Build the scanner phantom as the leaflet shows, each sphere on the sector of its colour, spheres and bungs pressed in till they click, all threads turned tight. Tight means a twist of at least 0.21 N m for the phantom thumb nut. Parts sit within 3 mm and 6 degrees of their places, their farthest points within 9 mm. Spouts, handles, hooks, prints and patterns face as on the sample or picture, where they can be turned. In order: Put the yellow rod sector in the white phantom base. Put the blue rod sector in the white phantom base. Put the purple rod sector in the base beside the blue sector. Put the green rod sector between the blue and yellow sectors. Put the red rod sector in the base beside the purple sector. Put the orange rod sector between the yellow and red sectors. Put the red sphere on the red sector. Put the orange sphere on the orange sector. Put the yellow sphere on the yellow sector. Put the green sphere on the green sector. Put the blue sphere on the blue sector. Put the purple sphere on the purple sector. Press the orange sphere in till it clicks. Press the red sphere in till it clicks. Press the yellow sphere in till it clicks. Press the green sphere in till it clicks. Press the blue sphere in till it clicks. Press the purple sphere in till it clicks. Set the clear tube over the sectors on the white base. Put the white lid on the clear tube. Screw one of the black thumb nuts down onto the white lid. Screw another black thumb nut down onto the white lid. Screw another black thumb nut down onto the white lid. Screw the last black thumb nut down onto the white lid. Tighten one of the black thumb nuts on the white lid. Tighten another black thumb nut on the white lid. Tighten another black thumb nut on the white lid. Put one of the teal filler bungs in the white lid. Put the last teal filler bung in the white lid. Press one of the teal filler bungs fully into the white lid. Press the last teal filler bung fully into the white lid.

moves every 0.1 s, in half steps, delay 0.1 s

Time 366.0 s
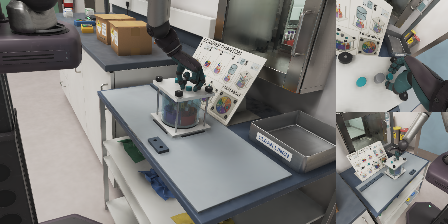C526 R527591486503600502599498485030t515525624i523569625m506569625r490541563l479539558e497471432

Rr500500502
Rr500500502l500500501
hold
R498496498r500499501
R498480498r500499501
R498462498500500498500
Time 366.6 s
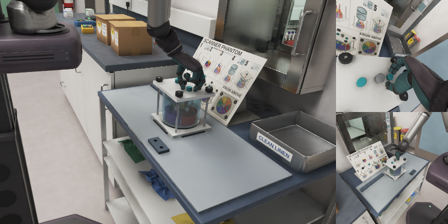C526 R527590486503600502599498485029t515525624i523569625m507569625r490540566l479539560e497470432

R496446499497494488500e476464495
R491444496495488477500
R487454495493482467500
R487468495492478463500
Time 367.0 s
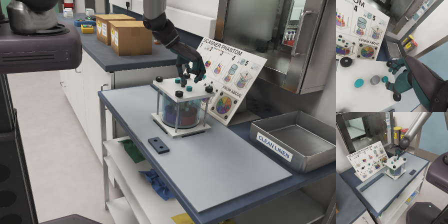C526 R526581486514599500599486492029t515525624i523569625m507569625r490540566l479539560e493464432

R489480496493480467500
R491488498494486475500
R493494497498492484500
R496496499
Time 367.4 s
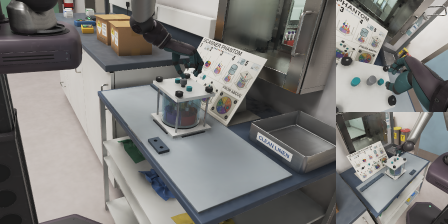C526 R525578485531595498595469502029t515525624i523569625m507569625r490540566l479539560e494465435

hold
hold
Ri500501501
Rt515507500i501512501m500505502r500500501
Rt539524493i503538497m500524504r499500517l500499504
